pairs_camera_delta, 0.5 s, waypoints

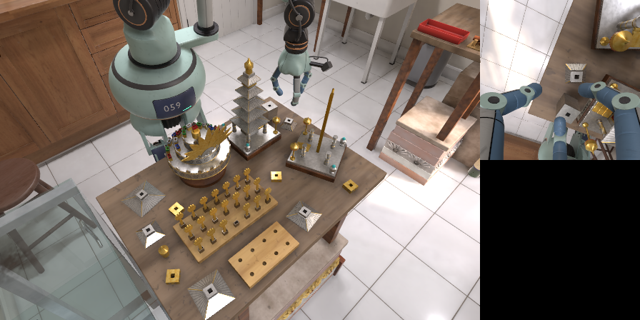R 158 -202 899, 6 64 76, -82 46 -33, 55, tips 0 -35 147, 31 18 146, -31 18 147. Base. Camera 655, -3 -65 -76

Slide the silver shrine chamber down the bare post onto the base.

position x=-44 y=-4 z=+38 rotation rx=+0.6 ry=+0.3 rz=+0.4 grip=-1 thumb thumb_x=+0 thumb_y=+0 thumb_z=+0 index index_x=+0 index_y=+0 index_z=+1 middle middle_x=+0 middle_y=+0 middle_z=+0
